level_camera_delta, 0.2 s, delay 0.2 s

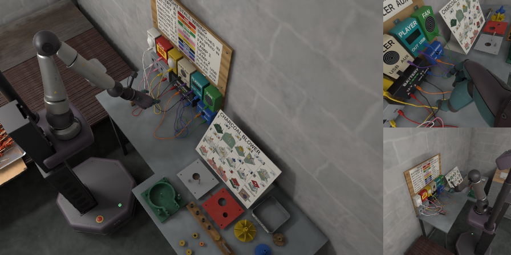R -180 1401 989, 28 71 64, 79 21 -58, 41, tips 15 8 124, 15 85 126, 6 43 74, -10 40 66, -21 39 60. Base. Camera 1634, 1 87 50, 100 -1 0

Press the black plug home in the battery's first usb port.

R460476491492469483499t500500500i500500500m500500500r500500500l500500500 B500500500
